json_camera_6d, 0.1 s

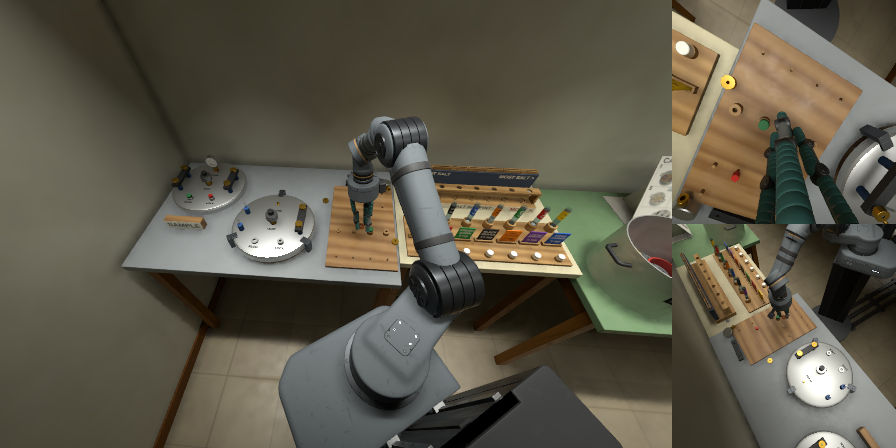R 101 5 954, 7 74 66, -39 63 -67, 28. Base. Head -28 51. Camera 832, 0 -63 -78
{"arm": {"position": [0.101, 0.005, 0.954], "rotation": [0.917, 0.211, -0.339, -0.392, 0.635, -0.666], "gripper": 0.028}, "base": [0.000, 0.000, 0.000], "head": [-0.490, 0.893]}

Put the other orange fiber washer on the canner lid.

{"arm": {"position": [0.051, -0.022, 0.956], "rotation": [0.989, 0.024, -0.148, -0.121, 0.708, -0.696], "gripper": 0.021}, "base": [0.000, 0.000, 0.000], "head": [-0.489, 0.892]}
